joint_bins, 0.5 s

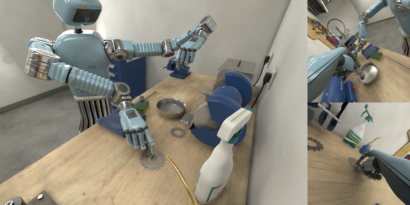R joints 106 6 -100 77 -148 64 -73, 594 256 7, 22 6 -97, 94 26 23, 0, tips 21 98 119, 25 136 129, 7 69 82, -9 63 72, -21 60 62. L joints -27 82 69 78 128 -108 -61, 288 504 211, 0 0 -100, -56 83 0, 12, tips 17 -63 127, 16 -114 128, 7 -70 82, -10 -63 72, -21 -61 62. Torso joints 323. Camera 981 200 447, -83 19 -52, 21 98 3

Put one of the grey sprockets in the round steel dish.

128 128 128 129 128 128 128 0 128 128 128 132 115 127 128 128 128 128 128 128 128 128 128 128 128 129 128 128 128 128 24 128 128 128 128 128 128 128 128 128 128 128 128 128 128 128 128
